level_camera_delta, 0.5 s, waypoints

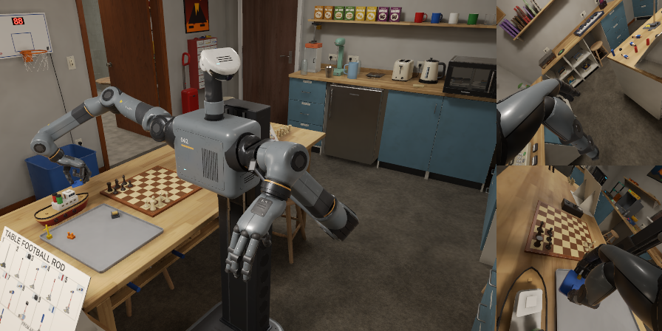R -747 743 1472, -1 100 1, 92 1 40, 33, tips 17 21 124, 26 71 125, 6 70 124, -14 43 56. L 7 510 655, 0 100 0, 62 0 79, 96, tips 17 13 122, 29 -106 123, 6 -107 125, -18 -107 121. Base. Camera 914, 0 42 91, 100 0 0

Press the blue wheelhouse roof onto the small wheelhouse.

R440518522501439499485t504525493i499489497m500490497r500500500 L500500500 B500500500
